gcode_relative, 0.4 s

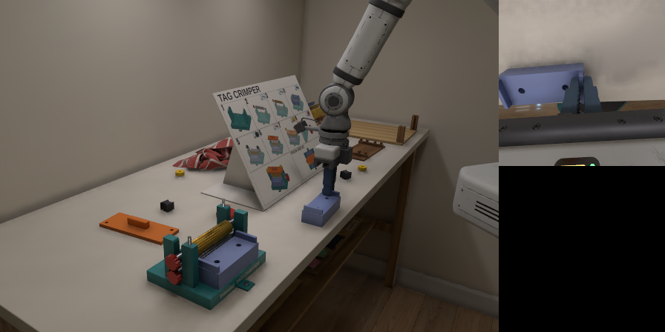R 373 358 42, 0 0 -100, 64 -77 0, 6. Base. Camera -431 866 437, 88 -33 -34, -34 -94 2

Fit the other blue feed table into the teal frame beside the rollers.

G91 G1 X0.4 Y2.9 Z14.7 A0.0 B0.0 C0.0 S0.0
